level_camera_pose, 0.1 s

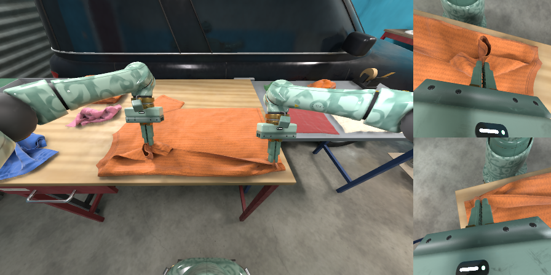R 228 403 257, 0 79 -61, -100 1 0, 3. L -205 379 313, 1 85 -52, -100 1 0, 4. Base. Head 0 49. Camera 1250, 0 75 66, 100 0 0
R557601314500579439400501500003 L449595328501585448400501500004 B500500500 E500500

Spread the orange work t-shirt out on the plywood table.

R557603315500579439400501500000 L449599330501583444400501500006 E500499
